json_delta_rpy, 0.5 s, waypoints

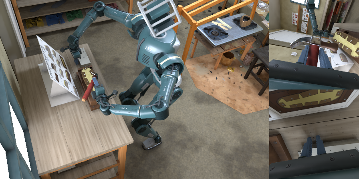R 492 -328 22, -1 0 -100, 8 -100 0, 14. L 480 99 250, -1 -100 0, 1 0 -100, 30. Base. Camera 763 1140 1476, -30 -57 -77, -91 40 7

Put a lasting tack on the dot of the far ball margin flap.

{"right": {"position": {"x": -0.6, "y": 0.9, "z": -12.8}, "rotation": {"roll": -0.2, "pitch": -0.1, "yaw": 0.7}, "grip": 0.14}, "left": {"position": {"x": -0.1, "y": 0.0, "z": 1.1}, "rotation": {"roll": -0.2, "pitch": 0.0, "yaw": 0.0}, "grip": 0.00}, "base": {"forward": -0.1, "left": -0.1, "turn_left": 0.0}}
